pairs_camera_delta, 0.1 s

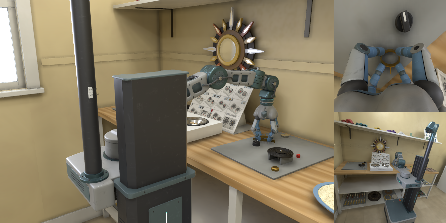R 464 120 1430, 2 97 25, -37 -22 90, 47, tips 0 -32 156, 32 0 156, 0 34 156, -34 0 156. Base. Camera 505, -2 -97 -25

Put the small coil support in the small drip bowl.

position x=-1 y=-9 z=-3 rotation rx=-0.2 ry=+0.0 rz=+0.2 grip=-15 thumb thumb_x=+0 thumb_y=+10 thumb_z=-4 index index_x=-16 index_y=+0 index_z=-6 middle middle_x=+0 middle_y=-20 middle_z=-8 ring ring_x=+19 ring_y=+0 ring_z=-8 | base forward=+0 left=+0 turn_left=+0.0
